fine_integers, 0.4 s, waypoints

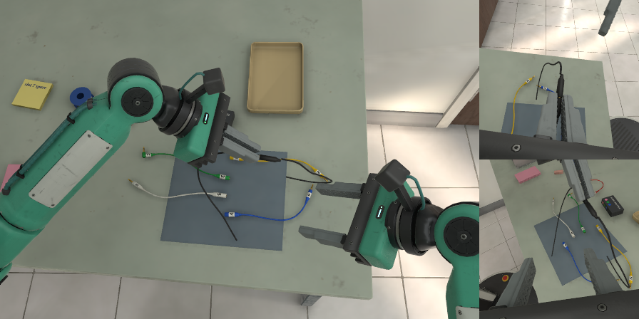R 473 202 247, -40 70 -60, 87 49 0, 60. L 456 344 230, 50 -53 -68, -73 -69 1, 6. Camera 305 101 820, 20 37 -91, 81 -58 -6
47256,20173,24673,-11477,-19647,-5723,5988,45606,34352,23018,24069,-10305,10472,632

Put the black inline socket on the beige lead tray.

47816,19342,25297,-11453,-19639,-5706,5988,52207,41197,24745,25906,-7364,11317,0
